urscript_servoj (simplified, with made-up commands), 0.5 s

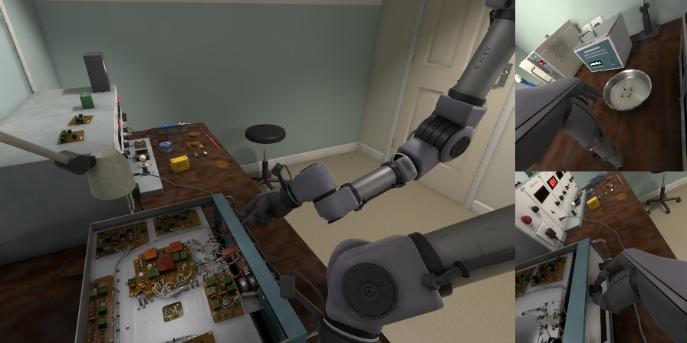R joints 4 8 69 -36 -41 154, 540 -423 101, 84 6 -54, -19 -90 -39, 3, tips 14 35 124, 22 61 125, 5 44 68, -11 40 60, -27 38 55. L joints 57 -21 6 125 56 -90, 625 14 114, 3 -2 -100, -71 -71 -1, 96, tips 15 12 123, 26 -105 124, 5 -106 125, -16 -106 122, -40 -102 103. Torso joints 612. Base. Camera 732 114 561, -36 -80 -48, -91 41 -1
right: servoj([0.0651, 0.1388, 1.1982, -0.6342, -0.7147, 2.6797])
right: rq_move(247)
right: set_thumb([0.014, 0.035, 0.124])
right: set_index([0.022, 0.061, 0.125])
right: set_middle([0.005, 0.044, 0.068])
right: set_ring([-0.011, 0.040, 0.060])
right: set_little([-0.027, 0.038, 0.055])
left: servoj([0.9881, -0.3638, 0.1057, 2.1848, 0.9687, -1.5642])
left: rq_move(0)
left: set_thumb([0.015, 0.012, 0.123])
left: set_index([0.026, -0.105, 0.124])
left: set_middle([0.005, -0.106, 0.125])
left: set_ring([-0.016, -0.106, 0.122])
left: set_little([-0.040, -0.102, 0.103])
set_torso([0.612])
set_base([0.000, 0.000, 0.0000])

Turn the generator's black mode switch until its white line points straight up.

right: servoj([0.0563, 0.2338, 1.3358, -0.0582, -0.8010, 2.4636])
right: rq_move(255)
right: set_thumb([0.017, 0.052, 0.117])
right: set_index([0.020, 0.045, 0.119])
right: set_middle([0.005, 0.044, 0.064])
right: set_ring([-0.012, 0.042, 0.057])
right: set_little([-0.027, 0.039, 0.052])
left: servoj([0.9927, -0.3637, 0.0957, 2.1831, 0.9661, -1.5588])
set_base([0.000, 0.000, -0.0002])
